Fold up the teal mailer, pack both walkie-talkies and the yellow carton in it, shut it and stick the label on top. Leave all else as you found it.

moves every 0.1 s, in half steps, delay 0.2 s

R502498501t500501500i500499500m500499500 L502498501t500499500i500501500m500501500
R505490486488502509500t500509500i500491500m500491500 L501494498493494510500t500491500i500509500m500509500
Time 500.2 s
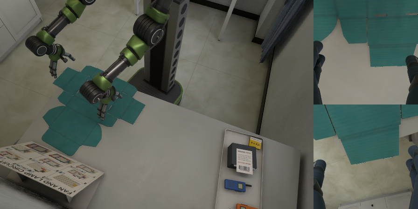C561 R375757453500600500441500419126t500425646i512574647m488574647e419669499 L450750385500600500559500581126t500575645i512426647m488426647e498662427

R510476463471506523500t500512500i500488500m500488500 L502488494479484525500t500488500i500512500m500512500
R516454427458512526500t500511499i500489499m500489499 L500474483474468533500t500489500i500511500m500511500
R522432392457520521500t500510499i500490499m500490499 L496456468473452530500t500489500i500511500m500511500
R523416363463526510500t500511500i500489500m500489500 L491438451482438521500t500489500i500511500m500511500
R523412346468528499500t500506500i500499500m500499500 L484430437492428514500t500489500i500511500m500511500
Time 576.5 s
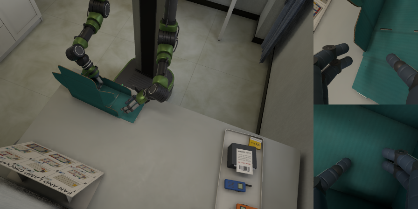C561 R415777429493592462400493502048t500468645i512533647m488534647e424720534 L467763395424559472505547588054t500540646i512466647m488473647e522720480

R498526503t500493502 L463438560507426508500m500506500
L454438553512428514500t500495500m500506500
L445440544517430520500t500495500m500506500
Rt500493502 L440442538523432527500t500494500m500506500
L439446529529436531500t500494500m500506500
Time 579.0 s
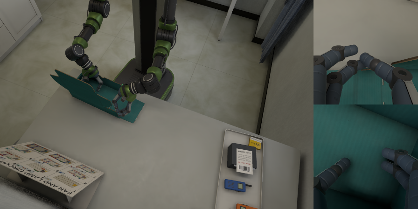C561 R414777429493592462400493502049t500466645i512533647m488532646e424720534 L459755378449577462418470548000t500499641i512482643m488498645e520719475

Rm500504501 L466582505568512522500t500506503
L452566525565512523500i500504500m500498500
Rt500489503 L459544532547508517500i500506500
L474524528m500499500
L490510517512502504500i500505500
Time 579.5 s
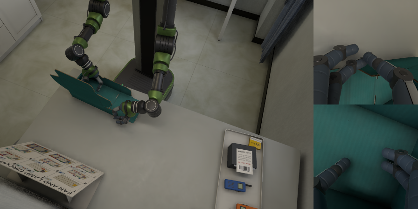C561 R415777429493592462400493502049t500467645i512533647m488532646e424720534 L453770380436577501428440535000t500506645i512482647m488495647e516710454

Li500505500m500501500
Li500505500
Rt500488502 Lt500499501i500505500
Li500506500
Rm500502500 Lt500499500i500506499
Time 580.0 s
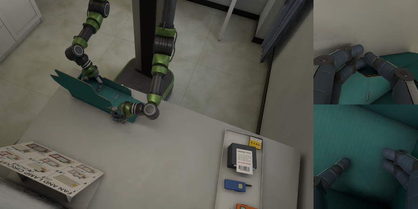C561 R414777429493592462400494502050t500467646i512533647m488534647e424720533 L451771382434575505430437532000t500506645i512489647m488495647e516710453

Lt500496498i500503499m500504498
Rm500501500 Lt500490495i500507497m500509496
Rt500488501 L500502500t500482489i500513493m500516492
Lt500486492i500510495m500513494
Rt500488501 L500504500t500492496i500505497m500508496
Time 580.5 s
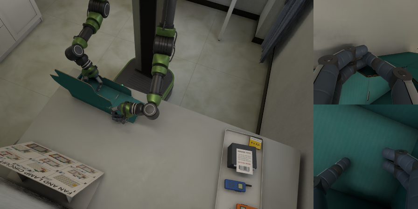C561 R414777429493592462400494502051t500466646i512533647m488535647e424720533 L451771382434575505430437532000t500502644i512496645m488497646e516710453

Rm500500501 Lt500499500i500501500m500503499
Rt500488502 Lt500501501i500498501m500501500
Lm500501499
Lm500501499
Rm500499500 Lt500500499
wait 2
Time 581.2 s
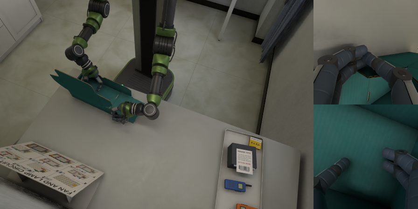C561 R414777429493592462400493502051t500466645i512533647m488534647e424720533 L451771382434575505430437532000t500504644i512494646m488496647e516710452

L511498523496496499500t500499500i500501500
Rt500489502 L522496548491490498500
L524496572487486498500
L517492582484486498500t500496498i500503498m500504498
L499492586479494502500t500487493i500510495m500511495
Rm500498500 L480490582475502504500t500479487i500516491m500518490
L461492573472506507500t500479486i500516491m500519489
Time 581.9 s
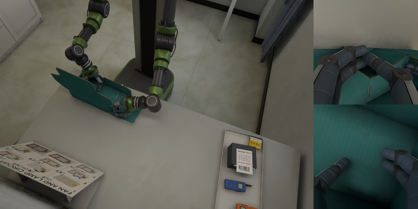C561 R414777429493592462400493502051t500466645i512533647m488534647e424720533 L455771392435576496427440532000t500503644i512495646m488496646e520719473

L445492561471506509500t500481488m500518490
L432494549472500512500i500515492
L424496533473492513500
L418498514479492512500
Rm500497499 L420500501484494508500t500488493i500511495m500513494
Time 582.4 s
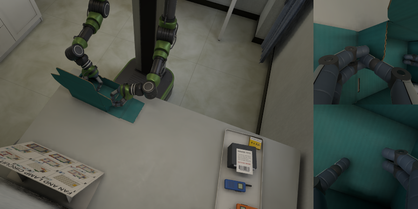C561 R414777429493592462400493502051t500466645i512533647m488534647e424720533 L446769404432571483430443544000t500499642i512497644m488499645e521721487

L440500493t500493496i500506497m500509496
L471502496t500499500i500501500m500503499
Rm500501500 L521498515498500499500t500504501i500497501m500499500
L568494532498500496500t500503501m500499500
L605492540500496493500
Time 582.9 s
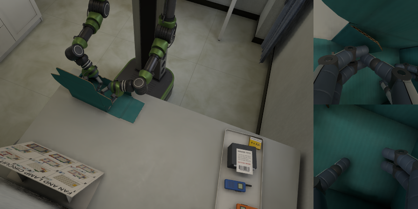C561 R414777429493592462400494502049t500466645i512533647m488531646e424720533 L434769405430566475431444546000t500501643i512495645m488497646e520721488

Rm500501501 L624492534500492490500t500502501
L632494520501488488500
L635496505502484487500m500499500
L638500497505482484500t500502500
L636502500506480482500
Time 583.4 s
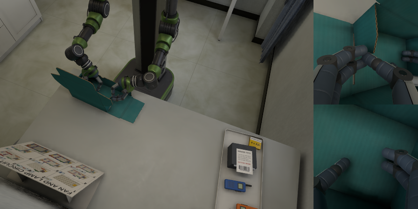C561 R414777429493592462400494502050t500466645i512533647m488532646e424720533 L454767411434570472426448544000t500503643i512494646m488497646e526722502

Rm500501500 L623506525509482482500
Rm500502500 L605510557511488481500
L572516585514500481500
L535518598516512482500i500501500
Rm500501501 L479518586515530483500
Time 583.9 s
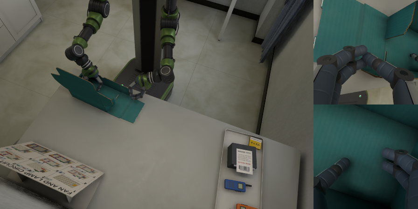C561 R414777429493592462400493502050t500466645i512533647m488533646e424720533 L478768415445578469417455533000t500503643i512493646m488497646e525721513

L436514564512542487500
L431510534508538489500t500502501
L450506508505524496500
L470502473507508510500
L479500445512500528500
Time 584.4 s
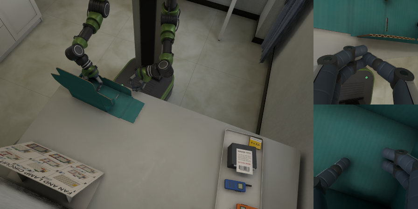C561 R414777429493592462400493503050t500466645i512533647m488533647e424720533 L473771429449585485420460546000t500504643i512494646m488497646e527721513

L469496428515500541500
L458494425517502545500
L444492437520508540500
L434490452526512532500m500498500
L426490473534516518500
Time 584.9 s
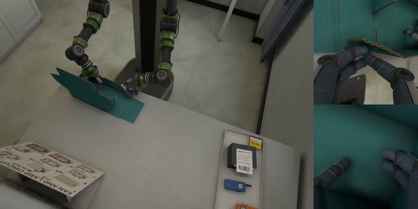C561 R414777429493592462400493503050t500466645i512533647m488533647e424720533 L467770420433574493431442544000t500504643i512494646m488497646e525722498

L419492493541514505500t500501500m500500501
L418494514543512492500t500502500m500499501
Rm500502500 L422496535541508481500
L433498555533514475500t500498499i500504499m500503499
L447500565523520472500i500503499m500505498
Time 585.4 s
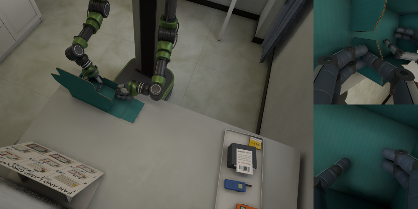C561 R414777429493592462400493502050t500466645i512533647m488533647e424720534 L452768417428568516439428533000t500504642i512494646m488495647e521721483

Rm500501500 L465500554513518479500t500497500i500502499m500504498
L485494531504514488500
L501462498490512500500t500503501i500497500m500498500
L518432471479512509500t500513502i500488501m500488501
L548428448475506511500t500520502i500484501m500485500
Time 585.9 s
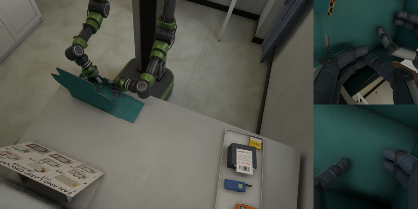C561 R414777429493592462400494502050t500466645i512533647m488533646e424720533 L444768427441574531432433531000t500504643i512495646m488495646e519721483

L577444432478498506500t500517502i500486501m500483500
L598468423484492501500m500487499
L610486417488488496500t500503500i500496500m500495500
L611506416493482492500
L610524414498478489500
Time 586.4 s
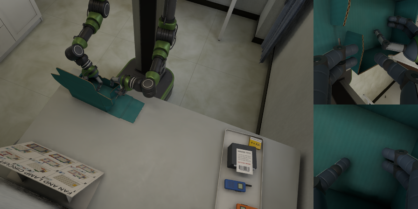C561 R414777429493592462400494502050t500466645i512533647m488533646e424720533 L456757416438575521436435541030t500524646i512478647m488476646e521720480

L601546416505476486500m500501500
L593562414511474485500
L586576417515472483500
L578578421516470482500
L557558443511478485500
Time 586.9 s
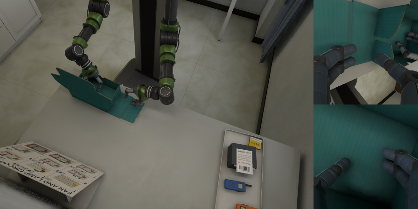C561 R414777429493592462400494502050t500466645i512533647m488533646e424720533 L475764400441579513426440530030t500524645i512477647m488477647e524718471

hold
L515514486
hold
hold
L498502499
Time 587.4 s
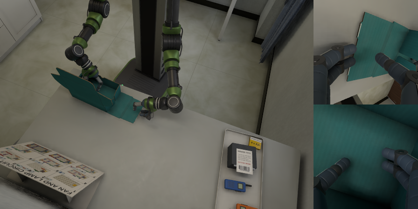C561 R414777429493592462400494502050t500466645i512533647m488533646e424720533 L484772391445583511419444518030t500524645i512477647m488477647e526716465

hold
Rm500500501 L498504499
L496514499503500500500
L491526498
L487526501
L486518502
L480508507
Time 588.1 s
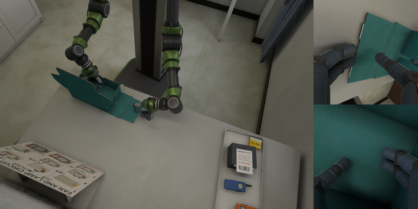C561 R414777429493592462400493502050t500466645i512533647m488533647e424720533 L484775391445583512419444517030t500524645i512477647m488477647e526715463

L473504513
L475502514
hold
L486504509503500510500m500505500
Rt500487502 L491502508505500516500m500507500
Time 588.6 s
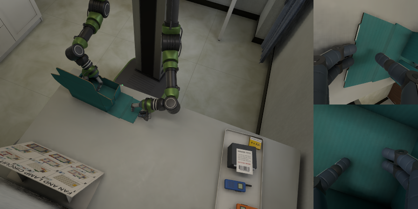C561 R415777429493592462400493502050t500467645i512533647m488534647e424720533 L481775391446583511419445518032t500524645i512477646m488472647e525716465

Rm500499500 L494500508506500522500m500509500
L495498506506500522500m500511500
L494494508506500522500m500513499
Rm500499499 L494490508506498519500m500515498
Rt500486502 L490482510m500518497
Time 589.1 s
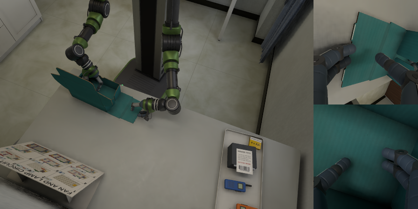C561 R415777429493592462400493502050t500467646i512533647m488534647e424720533 L481774391439578513424438517034t500524645i512477647m488468648e526715463

L486474509m500520496
L478466513503500500500m500523496
L471462516500500493500m500524495
L463460520501500486500m500526494
Rt500485502 L463464520499498482500m500527493
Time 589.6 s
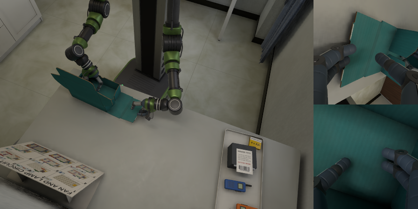C561 R415777429493592462400493502049t500467646i512533647m488533646e424720533 L481769392436575514427434517035t500524645i512477647m488467648e526716465

L484476508499498484500m500526494
L511490495
L537504480499498494500
L549516474m500503500
L540534480500500497500m500497501
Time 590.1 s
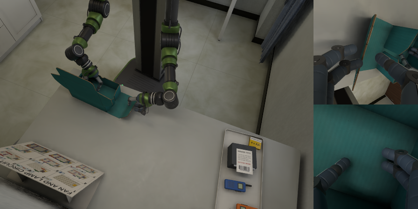C561 R414777429493592462400494502051t500465646i512533647m488533646e424720534 L478763393444582512420443518022t500524645i512478646m488493642e525717468

L524550488m500493502
L509562494m500487503
L499564502m500487503
L480548510m500490502
Rt500488501 L464524518
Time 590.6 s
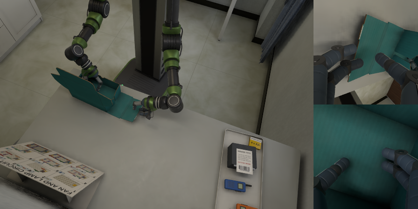C561 R414777429493592462400494502051t500465646i512533647m488533646e424720533 L484771390445583512419444517025t500524645i512478646m488485645e526716464

L461486519494498501500m500497501
L470452518489496502500t500501500i500499500m500498501
Rt500488502m500500501 L475430517482496504500
L477422518478496506500t500501500i500498500m500499500
L473422520477496508500t500501500i500499500m500499500
